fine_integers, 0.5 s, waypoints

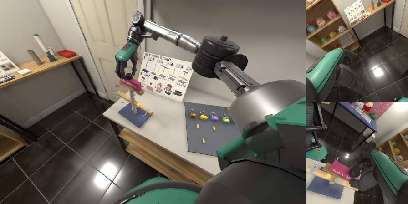R 550 -120 1111, -1 3 -100, -39 92 3, 41, tips 15 19 124, 24 74 125, 6 75 125, -10 40 66, -21 39 59. L 253 463 1276, 11 -17 -98, -82 -57 1, 96, tips 15 12 123, 21 -106 124, 4 -106 125, -13 -107 122, -28 -104 102. Base. Head -25 43. Camera 99 -34 1379, 63 -31 -71, -42 -91 2
55041,-11986,111061,6311,-30697,-513,4092,1513,1879,12433,2418,7433,12524,596,7508,12507,-968,4002,6583,-2098,3921,5943,25319,46320,127596,26863,-14026,2670,9600,1502,1201,12308,2110,-10566,12424,396,-10620,12530,-1255,-10690,12154,-2814,-10439,10221,0,0,0,-4353,7478

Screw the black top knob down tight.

55012,-12076,111142,8083,-30262,-271,4086,1526,1808,12437,2418,7398,12525,594,7512,12503,-974,4020,6586,-2121,3924,5858,25254,46280,127621,26857,-14029,2675,9600,1502,1200,12308,2110,-10566,12423,396,-10620,12530,-1255,-10690,12154,-2814,-10439,10221,-1,2,0,-4362,7453
